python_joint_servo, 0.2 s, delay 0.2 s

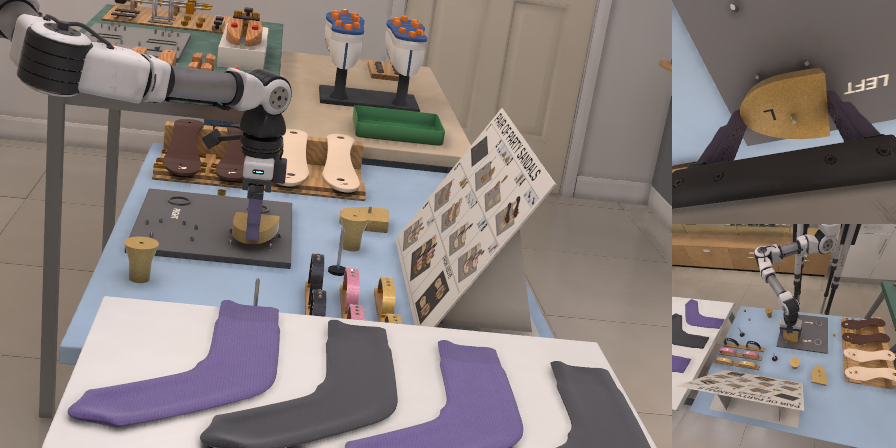R joints 69 87 -101 107 -97 80 -140, 700 -127 48, 1 0 -100, 1 100 0, 89. Torso joints 601. Base. Camera 703 -1860 687, 7 94 -34, 99 -3 12
arm.servo_j([1.205, 1.510, -1.759, 1.869, -1.689, 1.405, -2.452])
arm.gripper.move(0.089)
torso.move(0.601)
base.move(0.000, 0.000, 0.000)

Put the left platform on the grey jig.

arm.servo_j([1.203, 1.500, -1.773, 1.863, -1.702, 1.393, -2.453])
arm.gripper.move(0.078)
